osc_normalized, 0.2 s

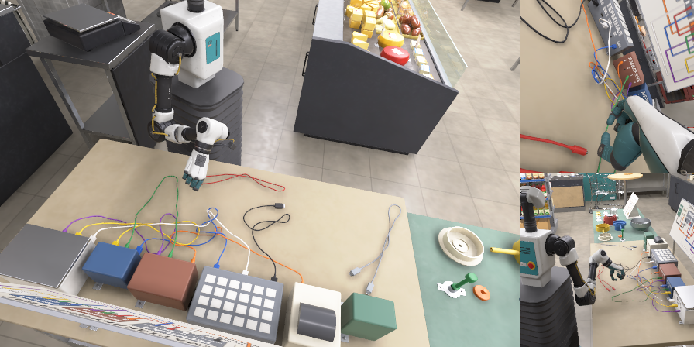R 305 -405 59, -30 -22 -93, 59 -81 0, 6, tips 17 32 106, 18 63 108, 7 43 74, -10 40 66, -22 39 60. Base. Camera 839 -856 910, -32 57 -75, 83 55 7

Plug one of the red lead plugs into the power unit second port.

[0.000, 0.000, 0.000, 0.000, 0.000, 0.000, 0.86, 0.000, 0.000, 0.000, 0.000, 0.000, 0.000, 0.000, 0.000, 0.000, 0.000, 0.000, 0.000, 0.000, 0.000, 0.000, -0.277, -0.108, 0.129]
